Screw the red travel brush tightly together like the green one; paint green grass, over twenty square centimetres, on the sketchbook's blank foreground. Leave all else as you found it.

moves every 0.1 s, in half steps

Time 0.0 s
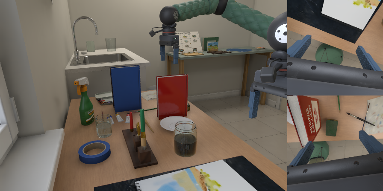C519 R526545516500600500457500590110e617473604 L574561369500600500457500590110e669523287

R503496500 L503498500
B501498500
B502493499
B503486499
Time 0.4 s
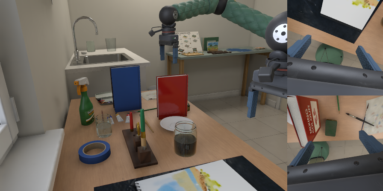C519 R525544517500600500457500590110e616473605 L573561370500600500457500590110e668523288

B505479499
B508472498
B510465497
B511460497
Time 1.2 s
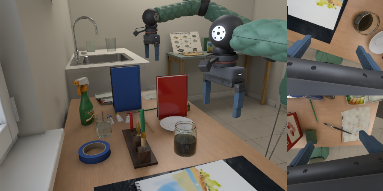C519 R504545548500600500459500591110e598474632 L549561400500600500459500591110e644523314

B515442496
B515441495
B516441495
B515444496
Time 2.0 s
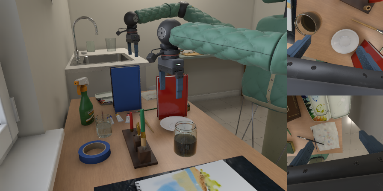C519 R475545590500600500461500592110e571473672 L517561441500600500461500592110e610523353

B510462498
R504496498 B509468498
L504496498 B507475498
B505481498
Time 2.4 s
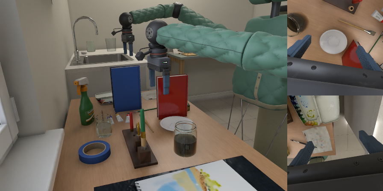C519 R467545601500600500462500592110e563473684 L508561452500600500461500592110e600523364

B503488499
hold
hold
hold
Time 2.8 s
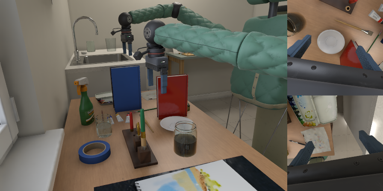C519 R467544603500600500462500592110e562473687 L507561454500600500462500592110e598523367

hold
hold
hold
hold
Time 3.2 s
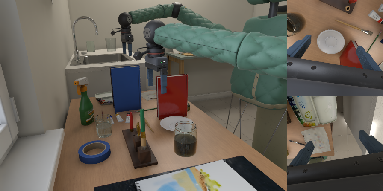C519 R466545604500600500462500592110e561473687 L507561454500600500462500592110e598523368

hold
R504496498 L503498500500498500460
L498500499501484498460
L494504498501466498460
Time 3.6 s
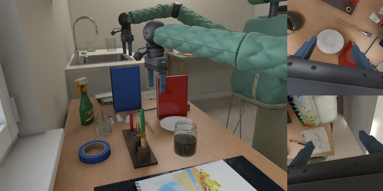C519 R466545603500600500462500592110e561473687 L507561454501600500454500589074e597523368

L490508497502450497475
L487510498502438497500
L484512498505432496500
L484512498505432496500
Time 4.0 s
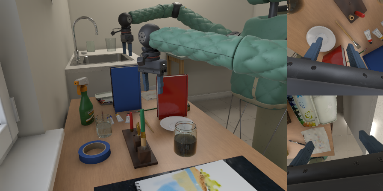C519 R466545603500600500462500592110e561473687 L503564454503600504420500560060e596525369

L482510497504432498500e490508507
L482510497506430499500e490508507
L483510500506430499500e495508504
L484512498506432499500
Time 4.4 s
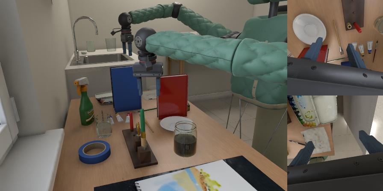C519 R466545603500600500462500592110e561473687 L499567454502600509401500514060e596526369

L481512499506432502500
L481510499506432502500
L482510497506432502500
L481512496506430502500
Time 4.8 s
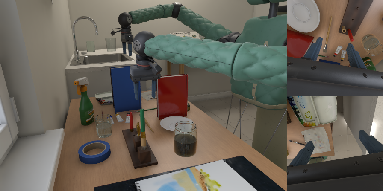C519 R466545603500600500462500592110e562474687 L494570453495599512407500464060e596527369

L481512496505430504500
L481512496505432504500
L481510496505430504500
L481510496504430505500e489500509
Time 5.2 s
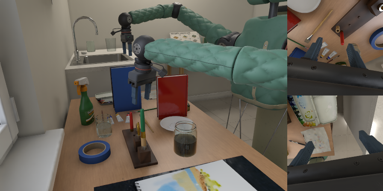C519 R466545603500600500462500592110e562474687 L490573452487599511436500423060e596529368

L481510496504432505500
L481508496503436507500
L486510495502446504500
L492506497500462503500
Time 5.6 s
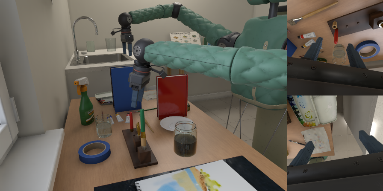C519 R466545603500600500462500592110e562474687 L486576452481598506473500404060e595528369

L497502498500480503500
hold
hold
L503496500500500500500
hold
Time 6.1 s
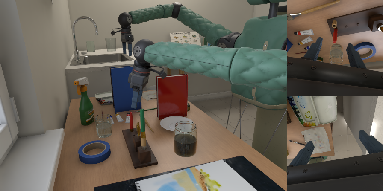C519 R466545603500600500462500592110e562474687 L485576452480598505479500402060e595529369

L503504500500494500468
L502518501500486500500
L503532502500476500500
L504544505500468500500
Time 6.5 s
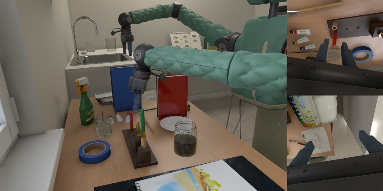C519 R466545603500600500462500592110e562474687 L486581452479598502491500400028e594530370

L504548505500464500500
L504548505500464500500
L505550504500474500500
L503556502500488500500
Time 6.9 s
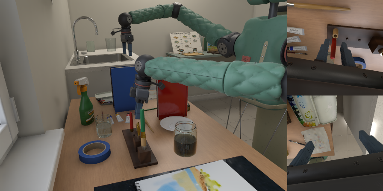C519 R466545603500600500462500592110e562474687 L486592453480598497513500401028e592535371

L503558500500496500500e491530509
L503554500e491524509
L503534500e491520509
L503514500
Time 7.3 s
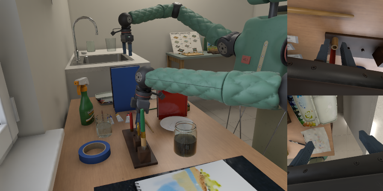C519 R466545603500600500462500592110e561474687 L486602453480598497513500401028e592539372

hold
hold
L503498500500500500482
hold
hold
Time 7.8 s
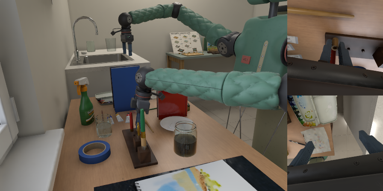C519 R466545603500600500462500592110e561474687 L486602454480598497513500401015e592540372

hold
hold
hold
L501496498500500500494
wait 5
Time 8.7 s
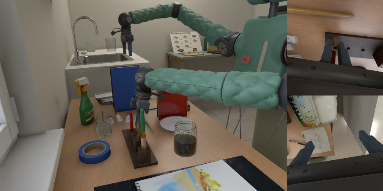C519 R466545603500600500462500592110e561473687 L486602453480598497513500401015e592540372

L506496499
L506494499
hold
hold
hold
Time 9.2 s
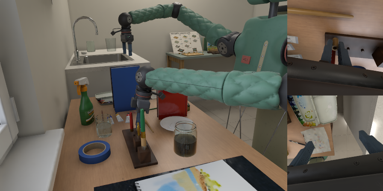C519 R466545603500600500462500592110e561473687 L486602453480598497513500401015e592539372

L501474498
L504452495
L505452484499496502500
L506466467500490500500
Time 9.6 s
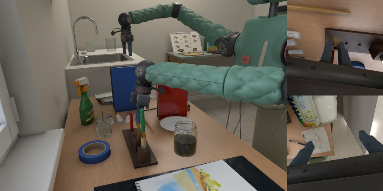C519 R466545603500600500462500592110e561474687 L486595452480598496514499401015e593536371

L505466445500482500500
L505458427500476500500
L508444417500468500500
L508430417502460501500
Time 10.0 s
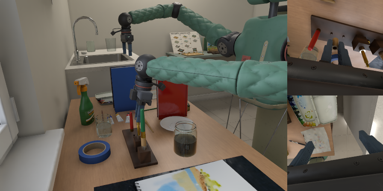C519 R466545603500600500462500592110e561474687 L487587438481598493531500405015e599533366

L507422421499460502500e519464487
L507424429500464500500e518466488
L507436439500468500500e512472494
L508458451500474500500
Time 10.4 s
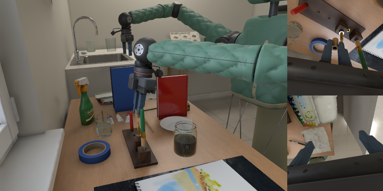C519 R466545603500600500462500592110e561473687 L488572423483598489555500417015e605525362

L505488469499484502500
L503512482
L502518494
hold
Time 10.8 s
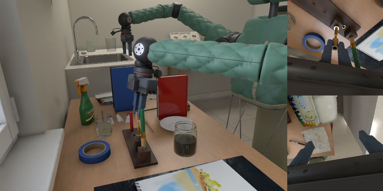C519 R466545603500600500462500592110e561474687 L489573419483598487561500421015e607526361

hold
hold
L504498498
L504502498
L504506498
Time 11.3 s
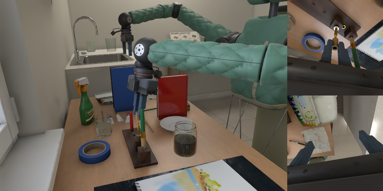C519 R466545603500600500462500592110e561474687 L489573419483598487561500421015e607526361

L503508500
L503508500
L503508500
L503508500
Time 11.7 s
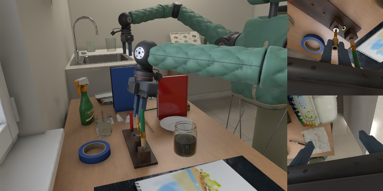C519 R466545603500600500462500592110e561474687 L489575419483598487561500421015e607527361

L503508500
L501508498
L501508498
L503508500
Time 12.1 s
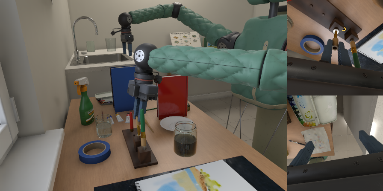C519 R466545603500600500462500592110e561474687 L489578419483598487561500421015e607528361

L503508500
L503508500
L503508500
L503508500
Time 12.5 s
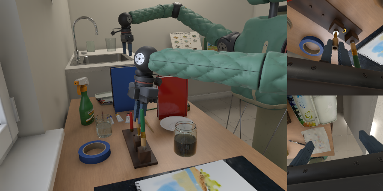C519 R466545603500600500462500592110e561474687 L489580419483598487561500421015e607529361

L503508500
L503508500
L503508500
L501508498
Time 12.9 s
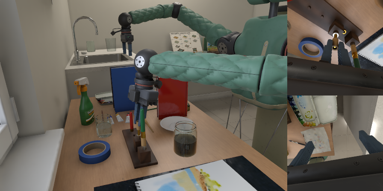C519 R466545603500600500462500592110e561474687 L489582419483598487561500421015e607530361

L501508498
L503508500
L503508500
L503508500
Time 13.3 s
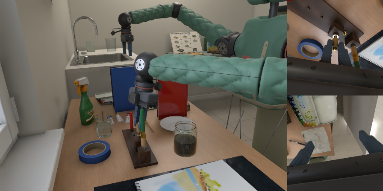C519 R466545603500600500462500592110e561474687 L489585419483598487561500421015e607531361

L503508500
L503508500
L501508498
L501506498
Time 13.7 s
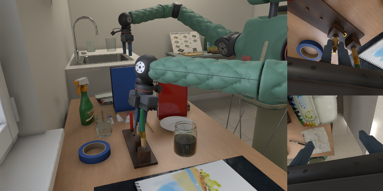C519 R466545603500600500462500592110e561474687 L489587419483598487561500421015e607532361

L503502500
hold
hold
hold
L503498500500500500513
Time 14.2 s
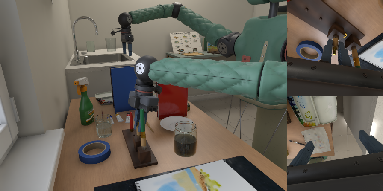C519 R466545603500600500462500592110e561474687 L489588419483598487561500421015e607533361

hold
hold
hold
L503482500
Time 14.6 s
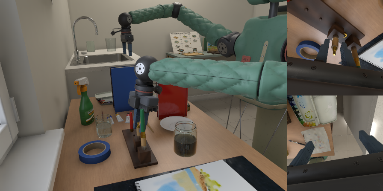C519 R466545603500600500462500592110e561474687 L489588419483598487561500421028e607533361

L501458498
L504440498e490472507
L509436494501498498500
L513448492504482498500
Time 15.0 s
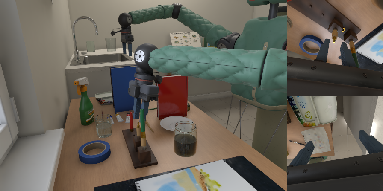C519 R466545603500600500462500592110e562475687 L490576418484598487562500422028e608528361

L514470491507460497500
L515490489510442497500
L518500488514432495500
L522502486514428495500
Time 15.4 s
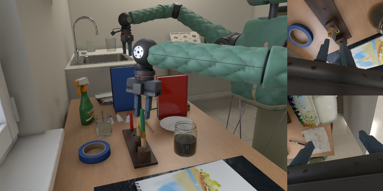C519 R466545603500600500462500592110e562474687 L493575416492599490589503455028e608527360

L525502486514428495500
L525500486514428495500
L525502486514428495500e505508496
L521504488511436495500
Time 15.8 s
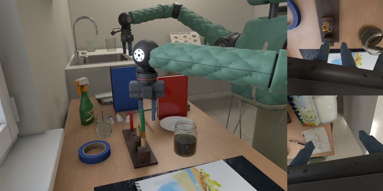C519 R466545603500600500462500592110e562474687 L497575413499600497600501506028e611529358

L516502492508450496500
L511502495507468497500
L505496496503486500500
hold
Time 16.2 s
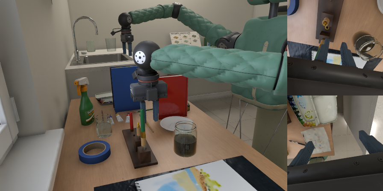C519 R466545603500600500462500592110e562474687 L499576413501600500597499526028e613530357

L503496500
hold
L503510500500500500540
L503532500502502501540
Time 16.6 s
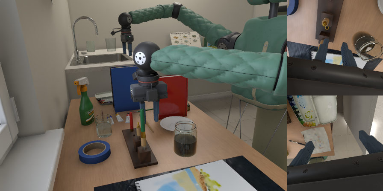C519 R466545603500600500462500592110e562474687 L499577413501600500597499526031e613530357

L501550498500502503540
L501558498499500502537
L503560500
L503560500
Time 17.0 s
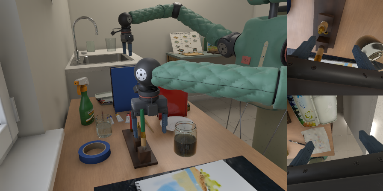C519 R466545603500600500462500592110e562474687 L499590413500600500597500525090e613536357

L503556500
L503548500
L503536500
L503518500
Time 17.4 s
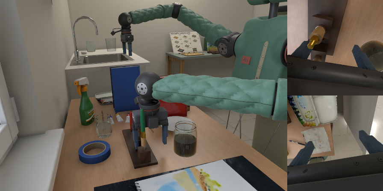C519 R466545603500600500462500592110e562474687 L499600413500600500597500525090e613541357

hold
L503496500
hold
L501498498
L501502498
L503506500
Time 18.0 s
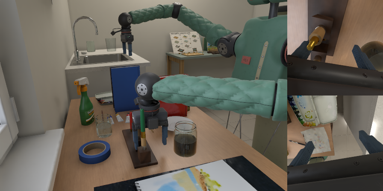C519 R466545603500600500462500592110e562474687 L499600413500600500597500525090e613541357

L503508500
L503510500
L503510500
L503508500
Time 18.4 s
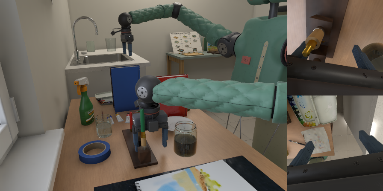C519 R466545603500600500462500592110e562474687 L499603413500600500597500525090e613543357

L501508498
L501508498
L503510500
L503506500
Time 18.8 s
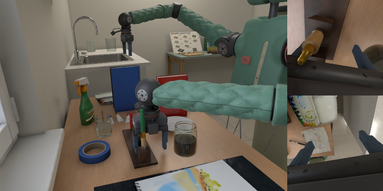C519 R466545603500600500462500592110e562474687 L499605413500600500597500525090e613544358

hold
hold
L503498500502500501460
L503498500501500498460
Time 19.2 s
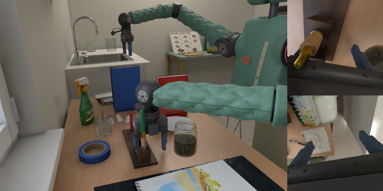C519 R466545603500600500462500592110e562474687 L499606413500600500597500525074e613544357

L503498500500500500460
L501496498500500500460
L501496498500500500460
hold
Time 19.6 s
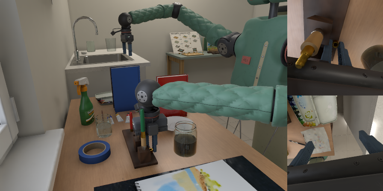C519 R466545603500600500462500592110e562474687 L499606413500600500597500525015e613544358

L503498500
hold
L503498500500500500494
L503498500500500500504
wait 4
L503474500e492488504
L503448500e493476503
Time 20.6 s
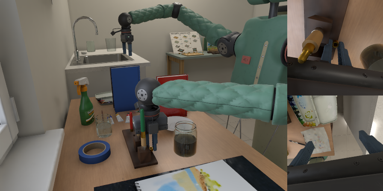C519 R466545603500600500462500592110e561474687 L499602413500600500597500525015e613543358

L501428498
L503430500
L501422498
L503424500
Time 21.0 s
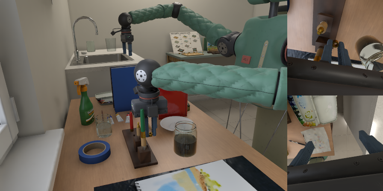C519 R466545603500600500462500592110e561474687 L499588412500600500597500525015e613536357

L500426500
L496430502
L480454510
L465476521
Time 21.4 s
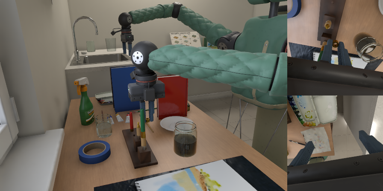C519 R467545603500600500462500592110e561474687 L496576414500600500597500525015e611531358

L457498526
L459504522
L479504512
L495498504500500503500
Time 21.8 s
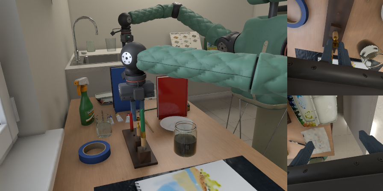C519 R466545603500600500462500592110e561474687 L489577418501600500597499525015e603531363

hold
hold
L502500501
L500504503
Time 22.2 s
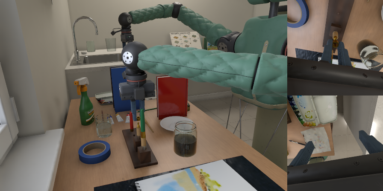C519 R466545603500600500462500592110e561474687 L489577418500600500597500525015e603531363

L500506503
L502506501
L503506500
L503506500
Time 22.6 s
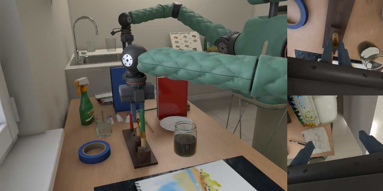C519 R466545603500600500462500592110e561474687 L489579418500600500597500525015e603532363

L503508500
L503508500
L503508500
L503506500e491500506
